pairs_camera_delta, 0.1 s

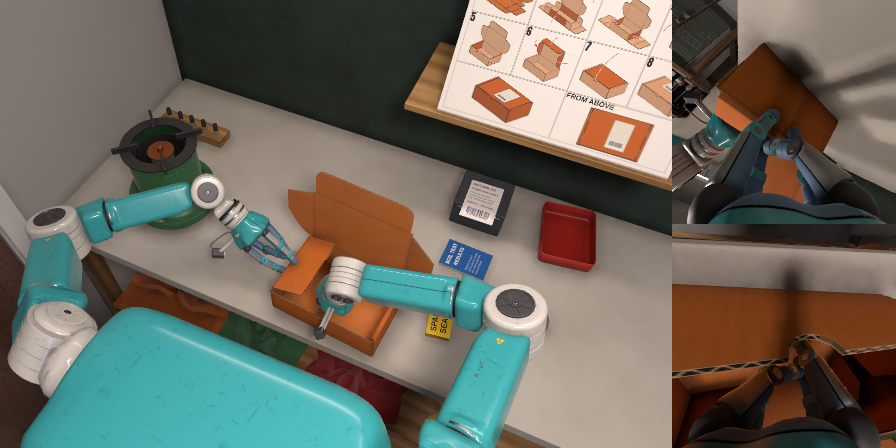R -9 165 1207, -14 31 94, -35 -90 24, 0, tips 0 21 111, 21 0 132, 0 25 130, -23 0 132. L -113 77 1212, 69 67 27, -54 23 81, 0, tips 0 -21 109, 16 0 130, 0 -33 132, -15 0 130. Base. Camera 1945, 1 -60 -80

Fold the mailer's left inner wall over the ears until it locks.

R: position x=+2 y=+9 z=+10 rotation rx=-1.1 ry=+0.0 rz=+0.0 thumb thumb_x=+0 thumb_y=+1 thumb_z=-1 index index_x=+5 index_y=+0 index_z=+0 middle middle_x=+0 middle_y=-3 middle_z=-1 ring ring_x=-4 ring_y=+0 ring_z=+1 | L: position x=+5 y=+9 z=+7 rotation rx=-0.2 ry=-0.3 rz=+0.1 thumb thumb_x=+0 thumb_y=-2 thumb_z=-1 index index_x=+3 index_y=+0 index_z=+1 middle middle_x=+0 middle_y=+14 middle_z=-2 ring ring_x=-6 ring_y=+0 ring_z=+2 | base forward=+0 left=+0 turn_left=+0.0
